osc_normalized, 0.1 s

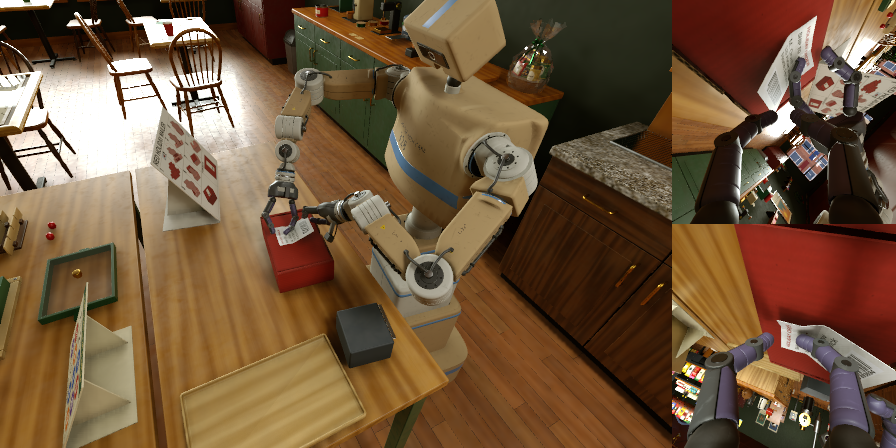R 496 -30 104, 28 52 -81, -94 0 -33, 24, tips 0 -20 146, 0 21 147. L 403 -16 140, 45 -67 -59, 77 -5 64, 13, tips 0 15 146, 0 -15 146. Base. Camera 589 769 825, -25 -71 -66, -95 31 2

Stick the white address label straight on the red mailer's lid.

[0.003, -0.001, -0.002, 0.000, 0.000, 0.000, 0.30, 0.000, 0.000, 0.000, 0.000, -0.008, -0.001, 0.002, 0.000, -0.001, 0.000, 0.000, 0.000, 0.80, 0.000, 0.000, 0.000, 0.000, 0.000, 0.000, 0.000, 0.000, 0.000]
